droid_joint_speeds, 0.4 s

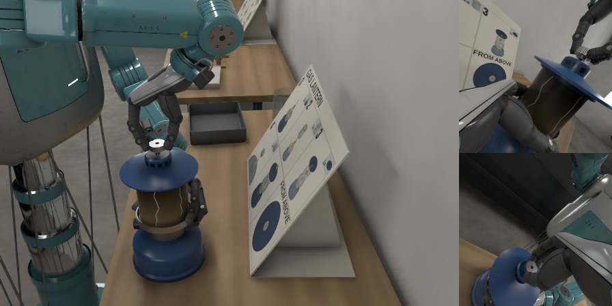R joints 94 6 -102 49 119 -114 -148, 465 -117 254, 0 0 -100, -98 -21 0, 19, tips 16 29 124, 24 64 125, 6 62 125. L joints 19 4 -42 75 74 -14 19, 463 -118 107, 0 -97 -26, -100 0 0, 94, tips 16 10 123, 23 -103 124, 4 -97 126. Torso joints 439. Base. Camera 858 -667 608, -37 79 -49, 91 42 -2

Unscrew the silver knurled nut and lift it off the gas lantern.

[0.03, 0.01, 0.02, 0.02, 0.01, -0.03, 0.02, 0.95, 0.000, 0.000, 0.000, 0.000, 0.000, 0.000, 0.000, 0.000, 0.000, 0.00, 0.00, 0.00, 0.00, 0.00, 0.00, 0.00, 0.17, 0.000, 0.000, 0.000, 0.000, 0.000, 0.000, 0.000, 0.000, 0.000, 0.000, 0.000, 0.000, 0.000]
